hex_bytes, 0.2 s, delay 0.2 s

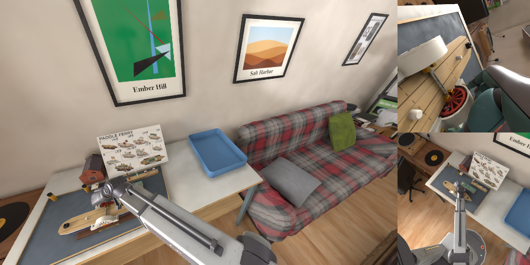R -501 723 373, -17 89 43, -92 1 -39, 48, tips 14 1 122, 15 95 121, 7 33 78, -8 30 71, -18 31 63. Base. Camera 811, 0 58 81, 100 0 0

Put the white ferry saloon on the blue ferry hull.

7C77B070783187A8AA7A480C8098018047F280580080080080280881E7FD806815800800800
